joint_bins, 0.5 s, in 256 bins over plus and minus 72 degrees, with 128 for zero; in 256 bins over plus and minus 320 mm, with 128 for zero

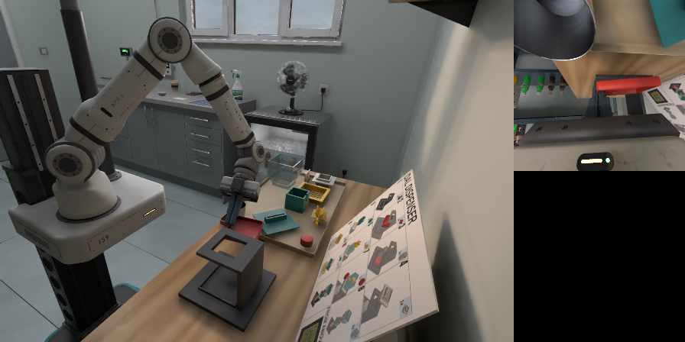R joints -41 38 113 -46 68 -28, 458 151 893, 14 -76 -64, 98 20 -2, 2. Torso joints 477. Base. Camera 791 -349 1322, -42 81 -42, 88 47 4

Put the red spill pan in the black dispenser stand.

143 136 124 125 131 134 0 128 128 128 128
